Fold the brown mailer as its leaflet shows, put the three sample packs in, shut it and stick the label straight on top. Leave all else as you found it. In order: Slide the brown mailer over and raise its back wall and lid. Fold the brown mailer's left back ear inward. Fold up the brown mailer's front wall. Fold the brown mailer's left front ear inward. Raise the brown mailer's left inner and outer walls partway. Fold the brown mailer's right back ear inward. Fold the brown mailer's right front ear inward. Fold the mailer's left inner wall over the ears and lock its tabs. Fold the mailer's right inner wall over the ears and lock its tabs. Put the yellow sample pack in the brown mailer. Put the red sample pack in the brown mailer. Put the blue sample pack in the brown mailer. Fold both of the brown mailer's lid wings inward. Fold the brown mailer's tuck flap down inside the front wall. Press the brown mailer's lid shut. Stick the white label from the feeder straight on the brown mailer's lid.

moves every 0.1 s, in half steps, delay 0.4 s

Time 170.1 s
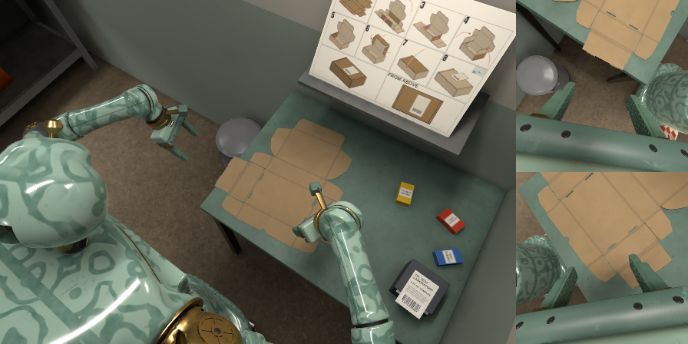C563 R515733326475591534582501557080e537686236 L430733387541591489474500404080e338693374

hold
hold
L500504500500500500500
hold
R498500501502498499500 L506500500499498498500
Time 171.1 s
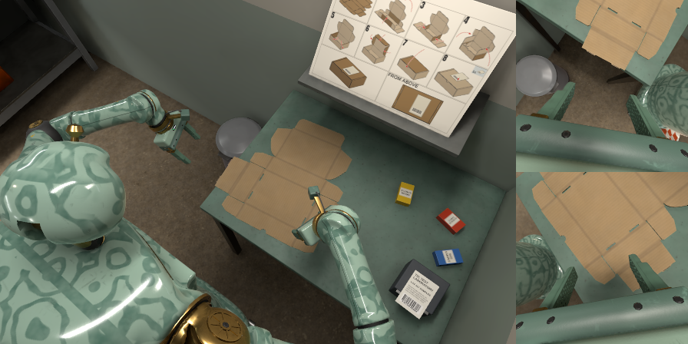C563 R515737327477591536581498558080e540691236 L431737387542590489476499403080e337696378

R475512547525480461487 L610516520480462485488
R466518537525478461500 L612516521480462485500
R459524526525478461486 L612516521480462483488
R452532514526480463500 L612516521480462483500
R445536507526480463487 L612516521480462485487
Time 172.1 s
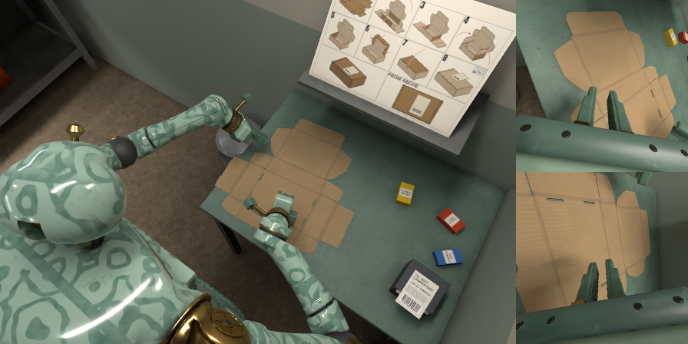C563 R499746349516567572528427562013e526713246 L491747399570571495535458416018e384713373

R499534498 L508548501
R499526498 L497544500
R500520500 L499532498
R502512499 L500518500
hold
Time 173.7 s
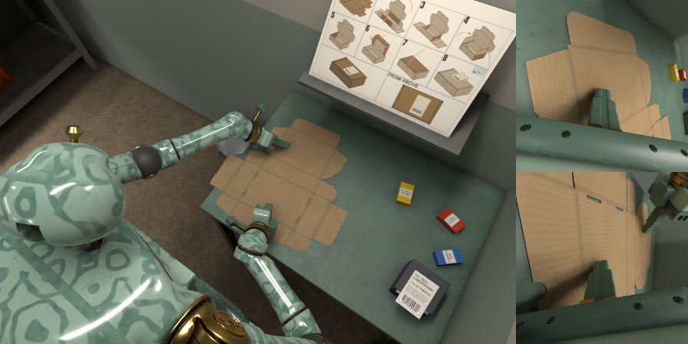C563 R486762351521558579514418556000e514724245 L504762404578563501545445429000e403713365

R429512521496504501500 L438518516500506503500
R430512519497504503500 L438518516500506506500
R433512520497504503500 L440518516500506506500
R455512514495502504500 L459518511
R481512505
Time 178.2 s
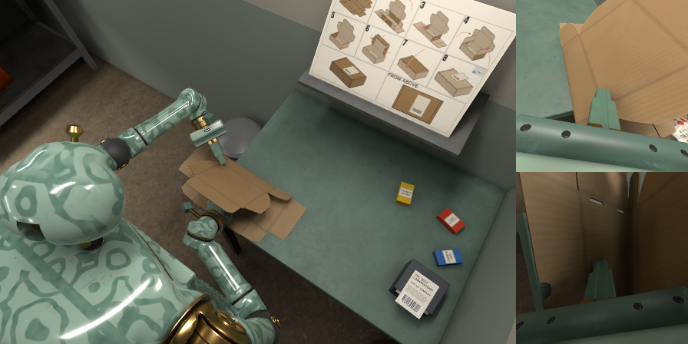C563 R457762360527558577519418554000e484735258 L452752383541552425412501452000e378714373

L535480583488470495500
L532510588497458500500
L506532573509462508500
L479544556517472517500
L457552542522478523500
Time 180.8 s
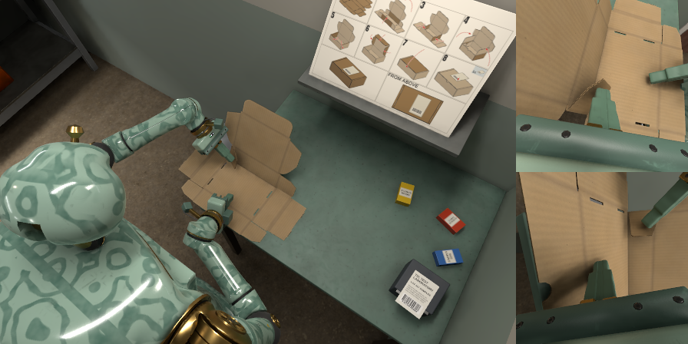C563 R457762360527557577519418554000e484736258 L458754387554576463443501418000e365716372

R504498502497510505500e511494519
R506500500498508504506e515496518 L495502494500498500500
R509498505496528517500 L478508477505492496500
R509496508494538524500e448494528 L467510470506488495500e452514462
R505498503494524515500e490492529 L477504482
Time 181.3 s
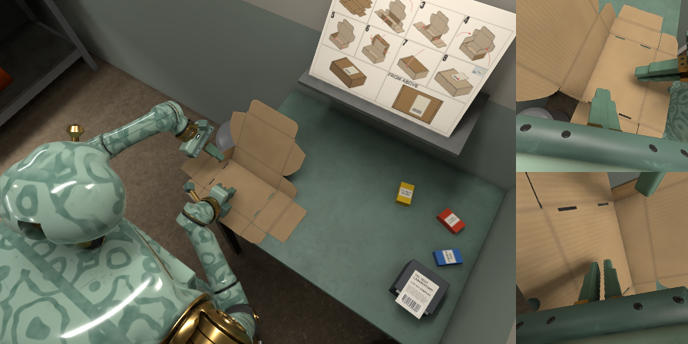C563 R459757361535568564548428550008e471736262 L452745383561576476454509412000e352715370

R503500500e535492526 L495502494
R503500500498502501505e549492524 L502502499501500502500
R507498502496516511500e513492525 L487508487504494499500
R511496507492538522500e470490530 L468512472507488496500
R508496506494534521500e479490531 L470510473506490498500
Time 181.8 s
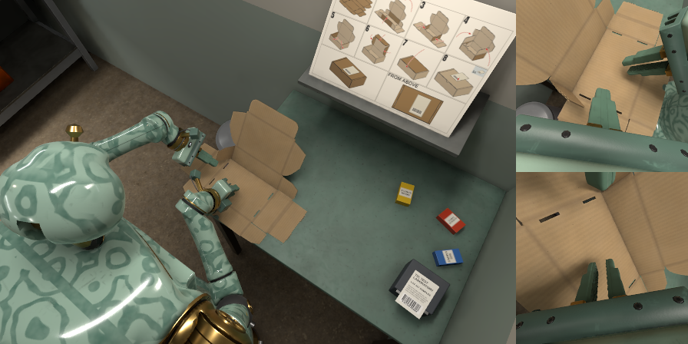C563 R461757363538575554566437541014e468735268 L447746379564575482460513409000e345717364

Re521490525
R504500499498504501500e545490522 L500502497500498500500
R504500499498508504506e535488523 L495502494502496499500
R505500503494526518500e499488527 L475508479505492496500
R511498507492544528507 L462514467507486496500
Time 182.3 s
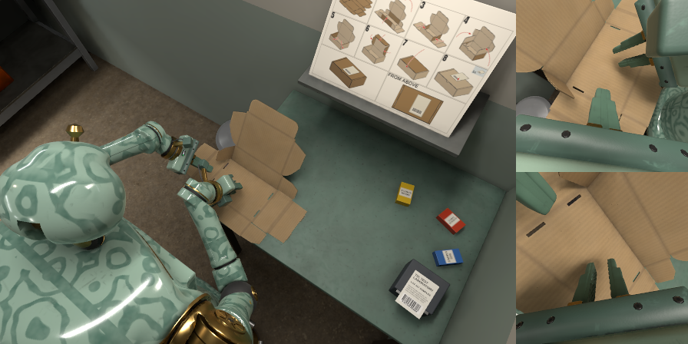C563 R463757364538582543580447529019e470732276 L442748375566574489466517408000e338718359

R512498508490552532500 L457518461509484495500
R509500505489546527500e468484530 L462514464509486495500
R503500503494526515500e520484527 L478506480
Re554486520 L495502494
Re565484518
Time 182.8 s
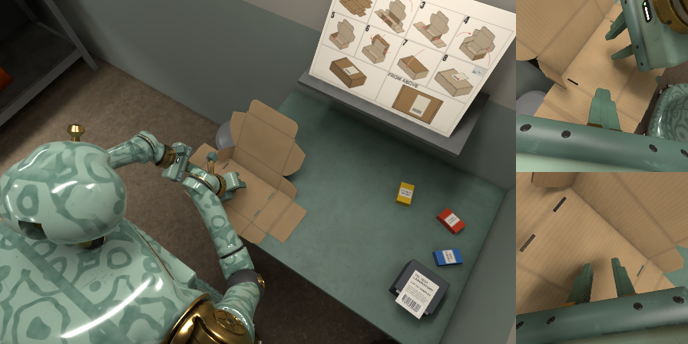C563 R465757365535588533590459513030e472730283 L437750371568573496473520406000e331718352

R502500499e568478522
R502500499498500501517e567472524 L499500498500498500500
R506504500495518512500e547472525 L486506486504494499500
R511508507492540525518 L466512469507488496500
R509510508490550532500 L457514461509484495500
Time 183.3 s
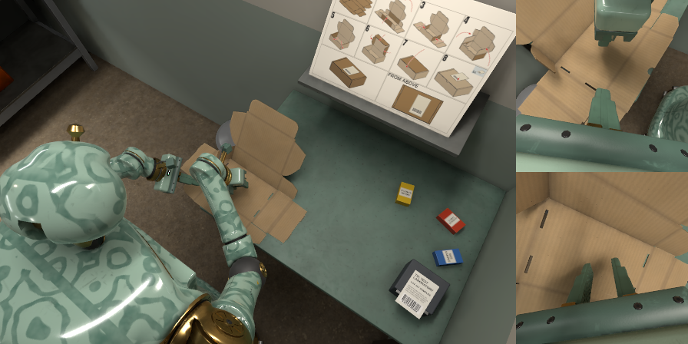C563 R466757366529593522596471494030e477725290 L432752366569572503479525405000e325717343

R505514506491552533516 L455516459509482495500e464488397
R504516505492550530500 L459520461509482495500e473486393
R504518505490548529500 L463524466510484497500e481484396
R503526503494530518500 L476536478510484497500
R501532502 L494552490509484495500
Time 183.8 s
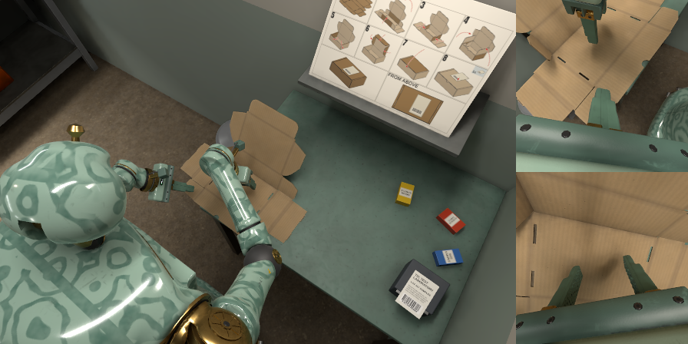C563 R467758367518598510595486472064e485720295 L426754361570570512488529405000e319716331

R502524499501502502500 L515552503506490495500
L536544514502496499500
L544536521
L539526519
L522496508
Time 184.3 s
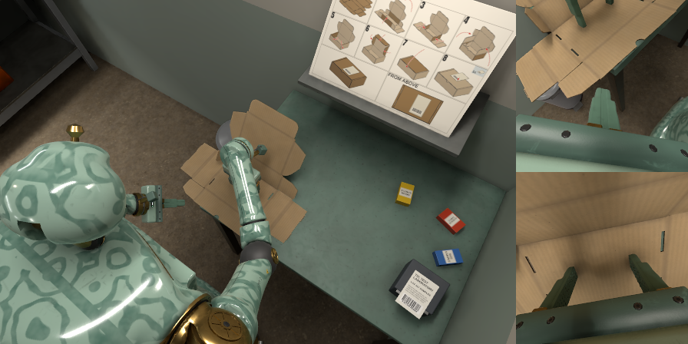C563 R468764368499600501582501442080e483719297 L419763354570565530504538407000e317714306

L505460493500502500500
L506446492499504498500
L521446500497508500500
L533446509496510498500
L540450516496512495500
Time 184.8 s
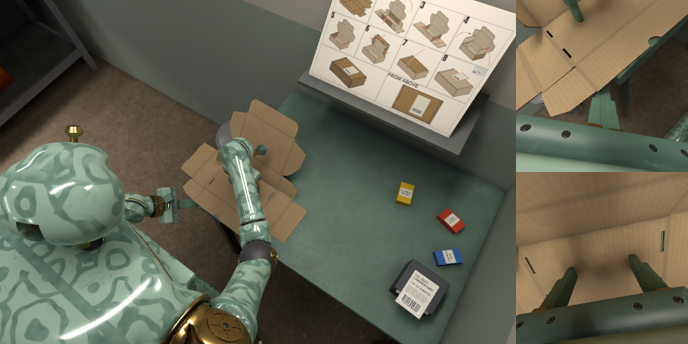C563 R468764368500600501581501442080e483719297 L428770357570564532506538408000e326722307

L539462528496512495500e521518563
L536470537497512497500e524514569
L536484540497512497500e522508573
L533494540496512495500e521504569
L528504537497510497500
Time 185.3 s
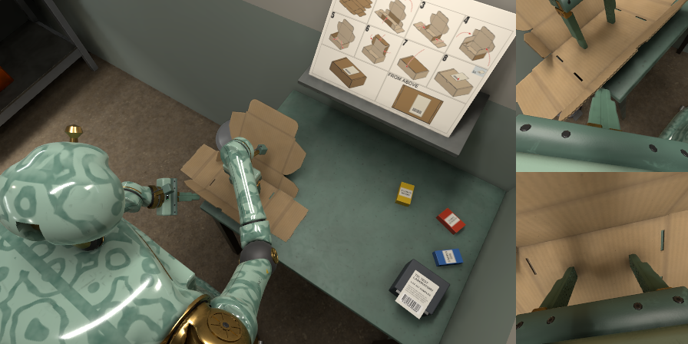C563 R469764368500600501582501443081e483719297 L432757358572565525500536407000e327724315

L523510533499508498500
L516510523
L507504512499502498500
hold
hold
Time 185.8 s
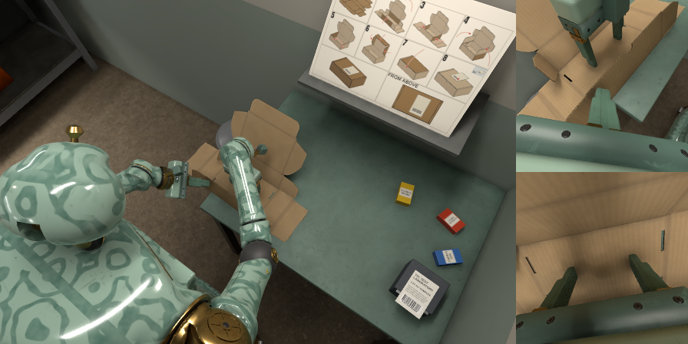C563 R469764369500600501581501442080e483719297 L440755367575565515490533406000e332726332

R496520495 L494490487504498499500
L483482470504500502500
L465494464494512505500
L445514475486526509500
L419526506480538514500e435410594
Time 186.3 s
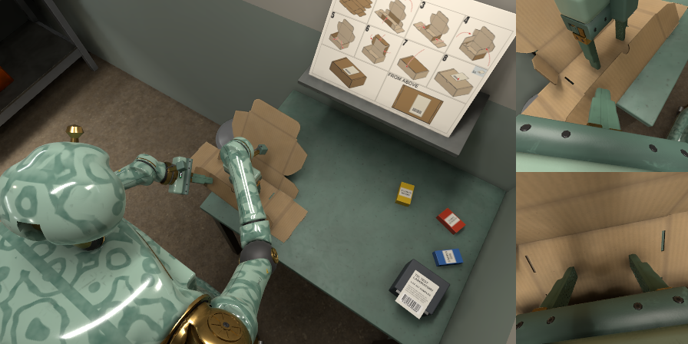C563 R469764369500600502581501441080e483719297 L442756369575565512487532406000e333726336

L412526538476542518500e455400611
L458506559477538516500e507442601
L513486562482532513500
L545476548483528511500
L555474532485524510500
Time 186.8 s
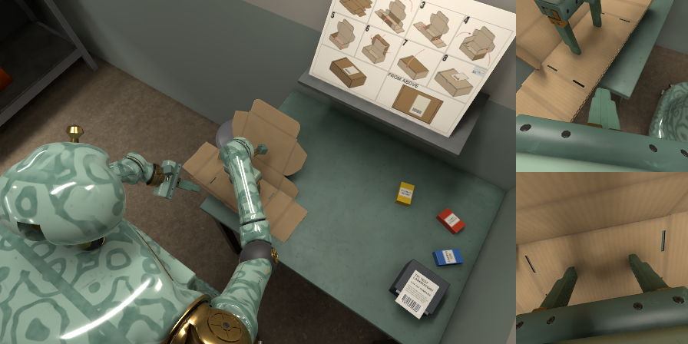C563 R469764369500600501581501441080e483719297 L429757363571570494469524408000e321714344

L560478512491516508500
L563484494495508504500
L558494475
L549502462
L532506457
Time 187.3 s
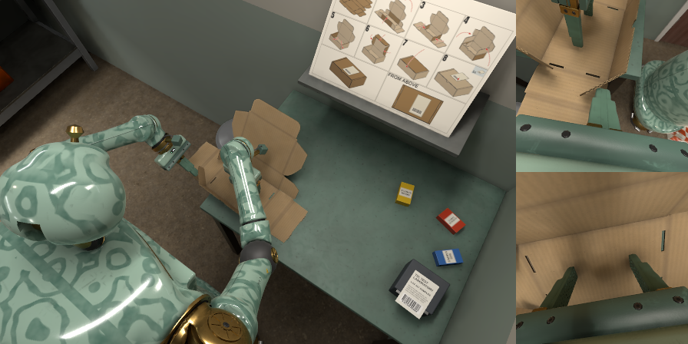C563 R469764369500600501581501441080e483719298 L431755376556574462441503419000e335709367

L517508465
L506506479
hold
hold
hold
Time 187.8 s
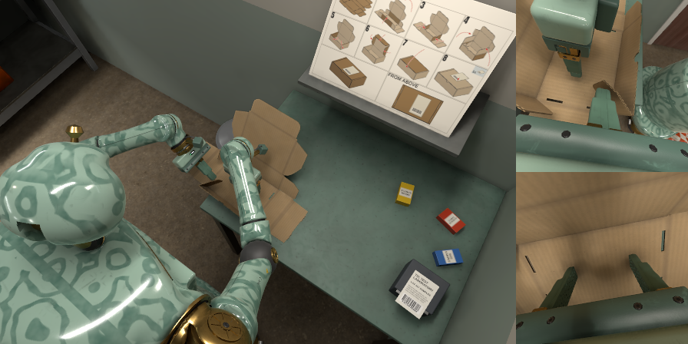C563 R469764369500600501581501441080e483719298 L445753369553574459438500421000e347713369

hold
hold
L500502503
hold
L501502502
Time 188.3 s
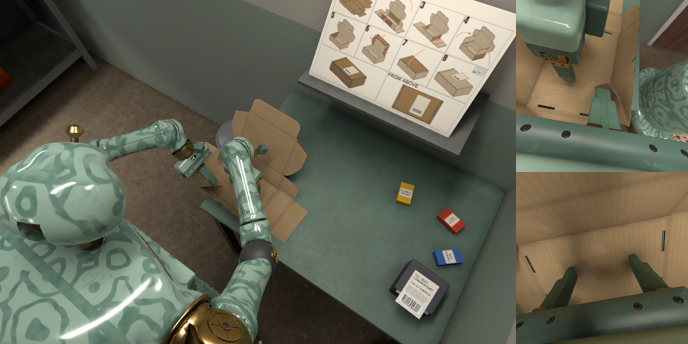C563 R469764369500600501581501441080e483719298 L446754366553574459438500421000e347714368

L501502502
hold
L500496503497498503500
L497472515485482510500
L490448529471466519500
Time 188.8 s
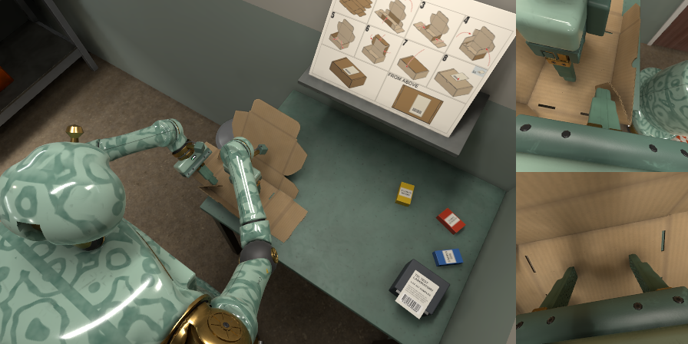C563 R469764369500600501581501441080e483719298 L445754366553574459438500421000e347714368

L479454541465458524500
L469474550462456524500
L458496556462454524500
L452512561461454525500
L449518564461454525500
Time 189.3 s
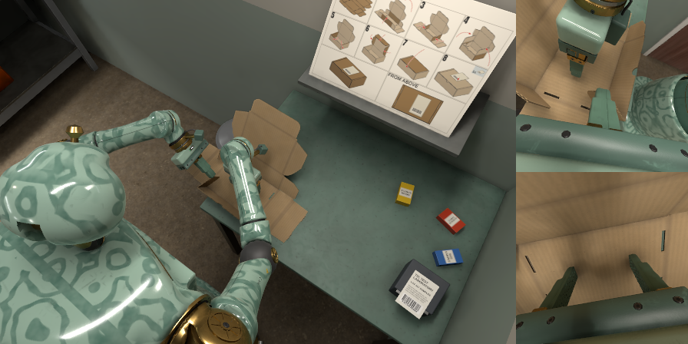C563 R469764369500600501581501441080e483719298 L444747371553573457454483413000e346711372

L449518564462454526500
L448516562462454526500
L448516562462454526500
L452518558464456525500
L457522554465458524500
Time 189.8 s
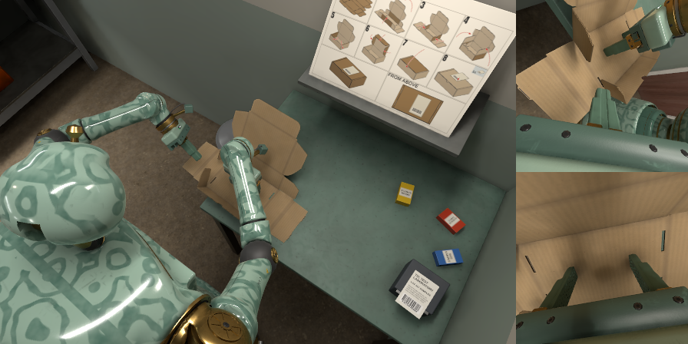C563 R469764369500600501581501441080e483719297 L431747387555570455502444417000e339702375

L468542540473468517500
L481566524483480511500
L500592506492490506500
L517608489
L541578468
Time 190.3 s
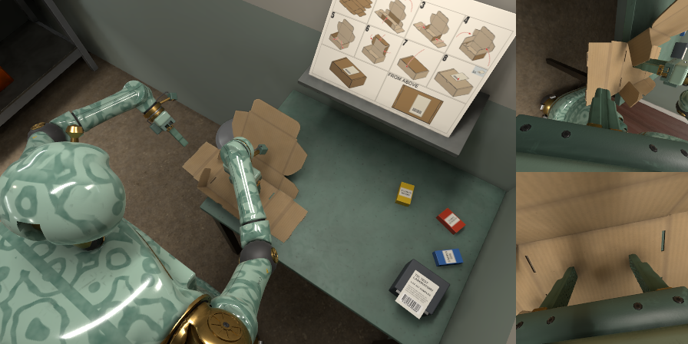C563 R469764369500600501581501441080e483719297 L418753403558567454546426451000e337698377

L556530455
L541474468
L518430487
L512412493
L520414486
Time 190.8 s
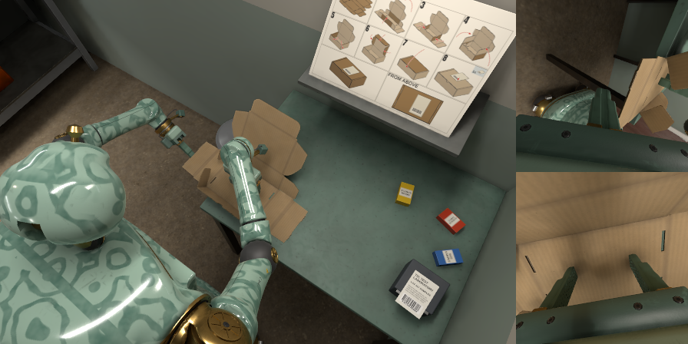C563 R469764369500600501581501441080e483719297 L423774400559566454552425459000e348708375

L533422477
L544432468
L555450459
L561466457
L553482461
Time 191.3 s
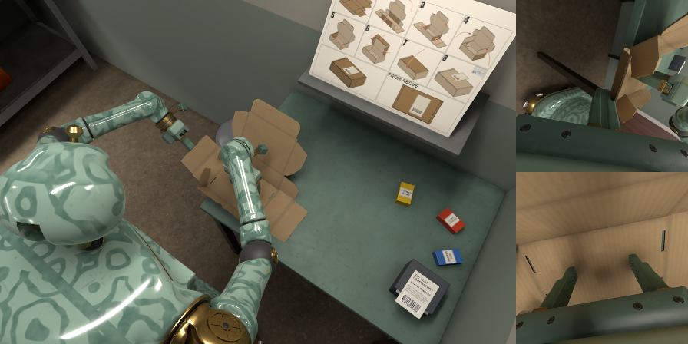C563 R469764369500600501581501441080e483719297 L429755395558567455553426458000e342702377

L544494468
L540502469
L537504472
L523502484
hold
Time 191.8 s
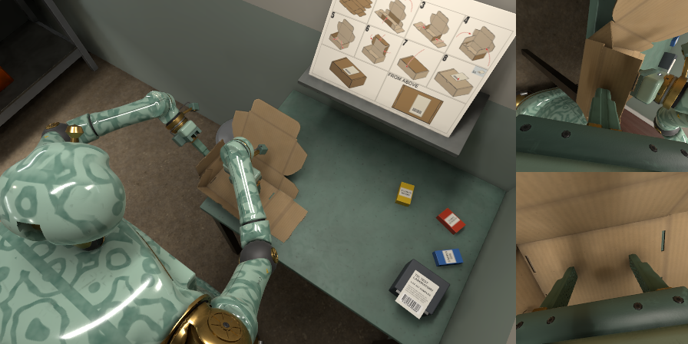C563 R469764369500600501581501441080e483719298 L443744384558567454553426458000e345701379

hold
hold
L482490515
L460480531
L453472537
L457464536
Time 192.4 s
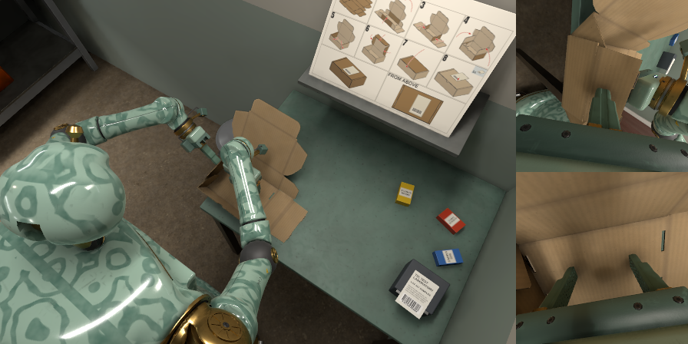C563 R469764369500600501581501441080e483719297 L449745379558567454552426458000e349703379

L459446535
R498512494503494503500 L466438528501500502500
R502476490511474504500e526510478 L504468499506500508500
R508434488521452506485 L543504467511500517500
R518408487524442506500 L558520454514500520500
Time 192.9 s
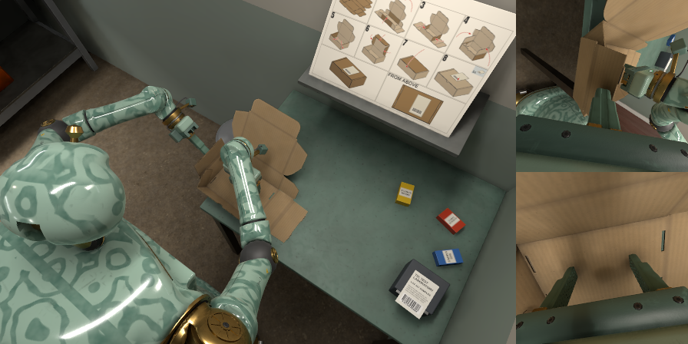C563 R469764369500600501581501441080e483719297 L440738387559567454552426458000e343697380

R526412484525438505484 L555524457515500518500
R547442479524438504500 L550530460515500518500
R575474471524440504485 L549536459515500518500
R591494465524440504500e559514430 L544542463515500518500
R594502463524440504485e549512428 L540548469515498518500
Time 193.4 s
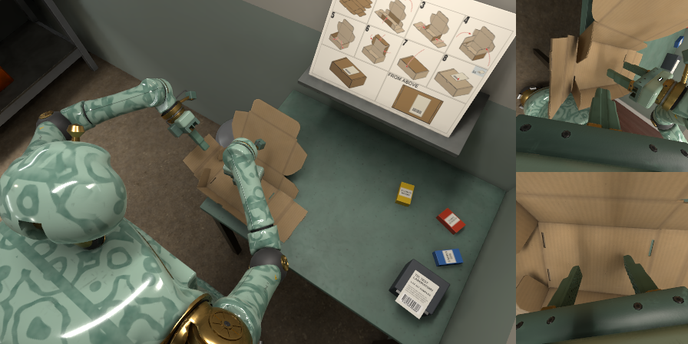C563 R471752367495599513594509468065e490720293 L443733384551576459559435453000e346694384

R595504464524442504500e544504434 L529556476515500518500
R595502470524442504488e539494449 L523560481515500518500
R587504501524440504500e528486490 L517564486514500520500
R577508532524442504495e516476531 L513564487513500518500
R557518549520452502500 L508554491510500512500
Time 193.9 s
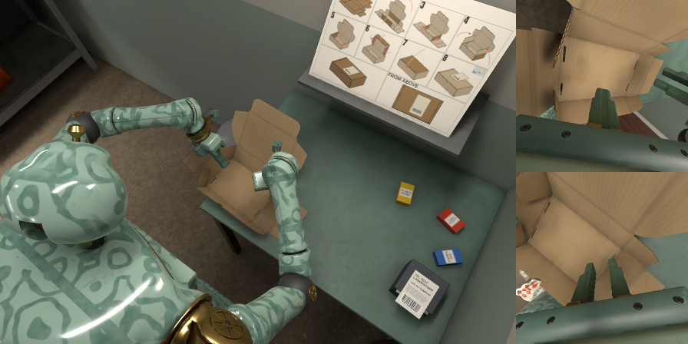C563 R491744359480594528596513526019e506723277 L456744374537589472570454445000e363698386

R534532550516462500500 L503540495508500506500
R505560535510478499500 L500530497
R480580514 L500522500500500500500
R464548488
R457500471500500497500 L497510500
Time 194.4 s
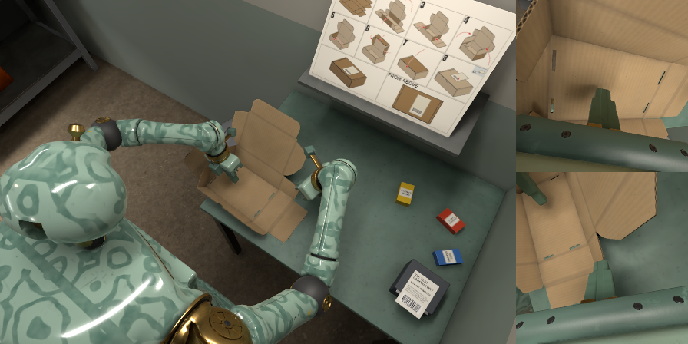C563 R513747362460586532568505573000e513718277 L461760370522596483575472440000e377703383

R458478465
R459474467
R452474477e489516478
R448476491e484514493
R444482508
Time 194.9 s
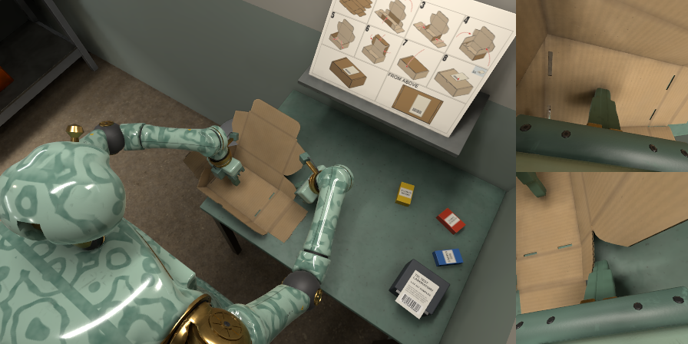C563 R509758363457584532561501579000e508721278 L461764370521597484576474440000e378705381

R446490519
R453498531
R464504538
R476508536
R486508530
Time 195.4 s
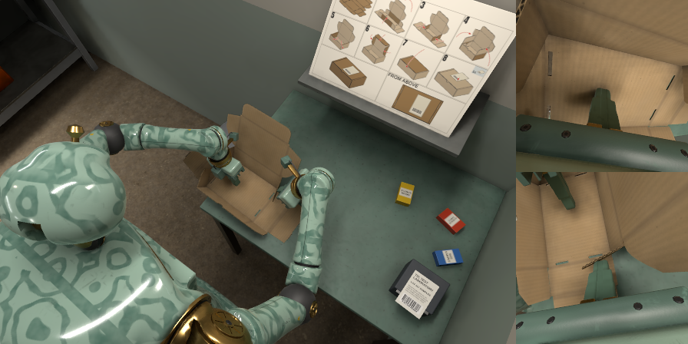C563 R496752359457585532561501579000e505725273 L461764370521597484576474440000e378705381

R494506518
hold
hold
R500500500
R500500500
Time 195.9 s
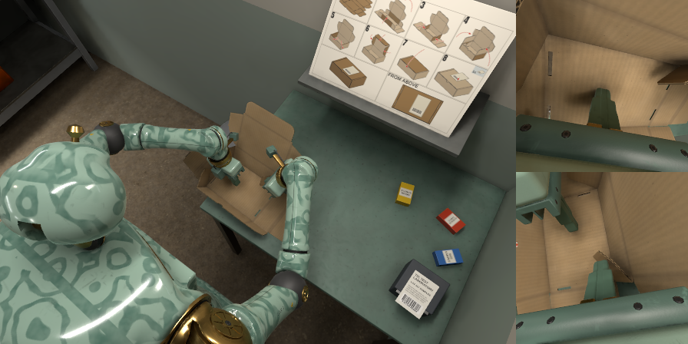C563 R487753368457585531561502579000e500724280 L461764370521597484576474440000e378705381

R503478487
R507446465 L499510498
R503446438e527506454
R495474413e519518429
R490496398e515522409
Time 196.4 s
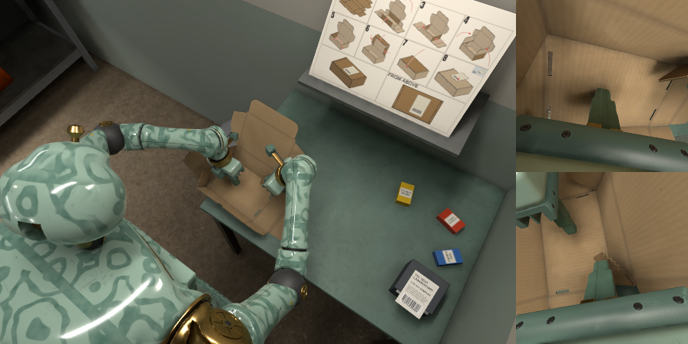C563 R487753368457584532561501579000e500724281 L461764370521597484576474440000e378705381

R488504392e511518402
R479504395498498501500e505514400
R465506399e496510404
R457514411e481510412
R454524426e465512425
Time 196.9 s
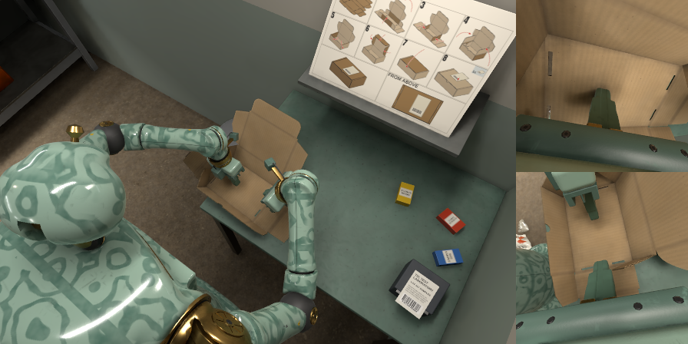C563 R486744350458584533561501579000e505727266 L461764370521597484576474440000e378705381

R469546453e454514442
R494570484e450516466
R515558511e470512499
R523520533e500504531
R527490545e520498549
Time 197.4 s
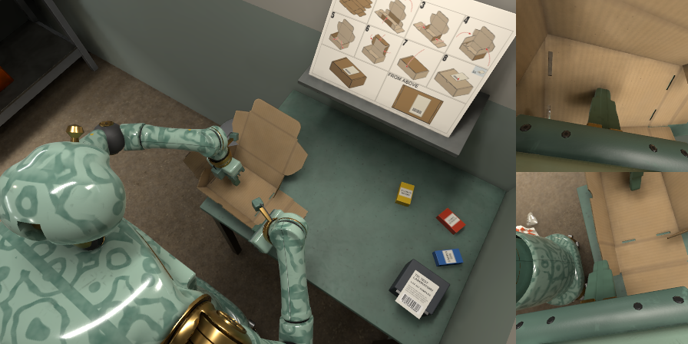C563 R477747324457584532561501579000e501730240 L461764370521597485576474440000e378705381

R527478548
R517476548
R507478552
R490482553
R474488550e487500553
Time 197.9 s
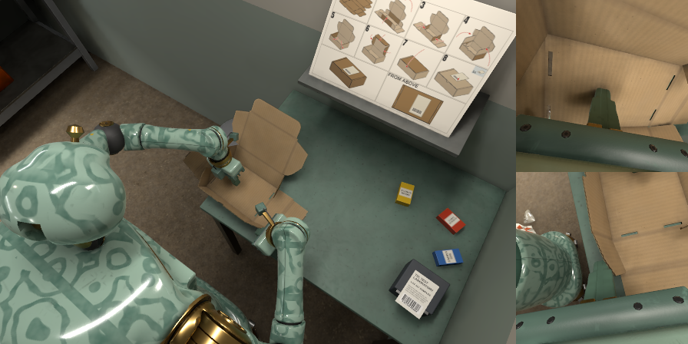C563 R481757328457584532561501579000e497733242 L461764370521597485576474440000e378705381

R464494541e475504542
R456500532e470506530
R456506519e472508516
R462508508e474508506
R476506502
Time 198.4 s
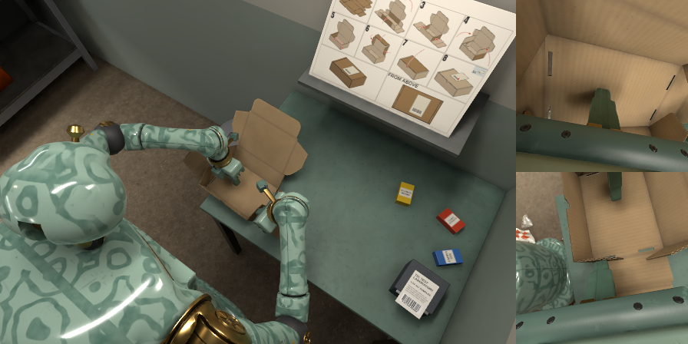C563 R480752342457585531561502580000e499731257 L461764370521597485576474440000e378705381

R490502501
hold
hold
R519474513483500480500
R541452523469498460531 L497508500500500500510
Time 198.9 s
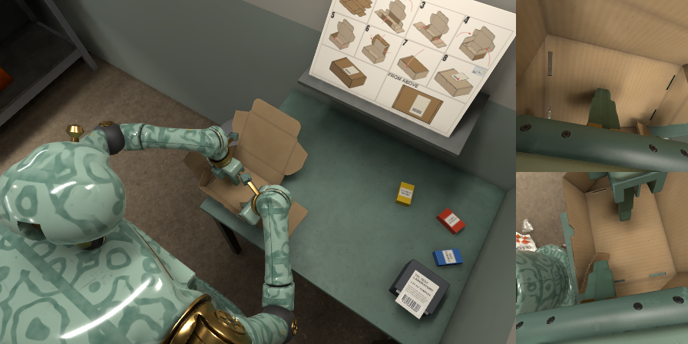C563 R470753347457585531561501579000e493733262 L461764370521597485576474440000e378705381

R546460521471500462500 L494490502496500498507
R540478511478500471540 L486468509493500495500
R535490502484500477534 L482430513490500488505
R534494500486500480540 L471408522487500482514
R534496500486500480533e539456528 L453416537486500480500
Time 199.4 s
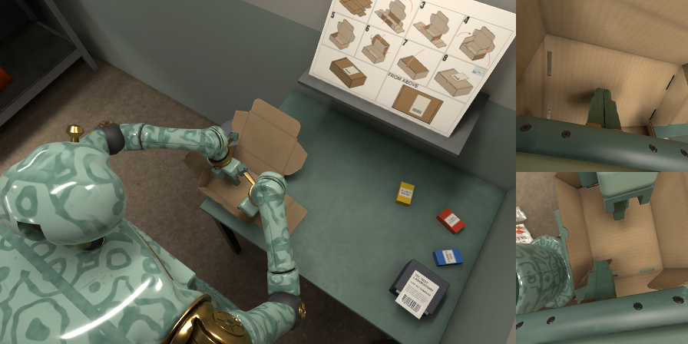C563 R473748349470593521561502580003e500727272 L462764370521597485576474440009e378705381

R534500500486500480525e542452525 L436434548485500482508
R526506499490500488500e524470516 L424448556485500482500
R514512498495500494500e504494505 L416456562485500482508
R506518498497500497500e492508499 L415458566486500483500
R499522498 L422460560487500485500
